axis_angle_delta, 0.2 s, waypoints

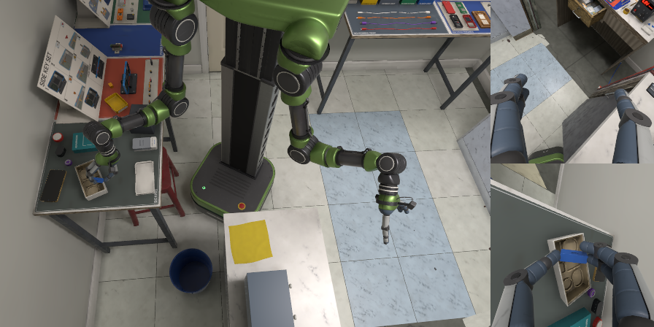R 548 -358 93, 62 -18 -77, 60 -52 61, 32, tips 0 -25 145, 12 19 145, -12 28 147. L 252 739 247, 20 61 -77, 97 -23 7, 126, tips 0 75 145, 12 -74 147, -12 -74 147. Base. Camera 818 345 1332, -44 -15 -89, -44 90 6

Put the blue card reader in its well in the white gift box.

right position: 0.1 -1.4 0.1; rotation: 0.60 0.03 -0.80 30.3; gripper: 1.7; thumb: 0.0 0.5 -0.2; index: 0.0 0.0 0.0; middle: 0.0 -1.0 -0.2
left position: 0.0 0.0 0.0; rotation: 0.24 0.96 0.15 0.1
base: 0.0 0.0 0.0
